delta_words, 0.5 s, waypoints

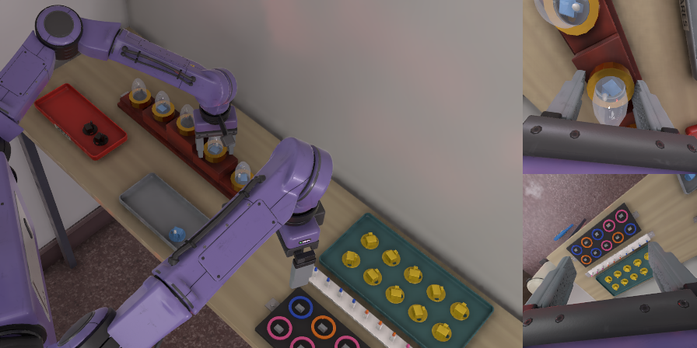R 80 908 533, 0 100 0, -34 0 94, 94. L -54 1244 1012, 0 100 0, -98 0 -17, 62. Base. Camera 1323, 4 80 60, 100 -5 0

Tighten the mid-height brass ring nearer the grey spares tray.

R right 0 L left 1 down 1 tipaway 0 close 16 B500500500
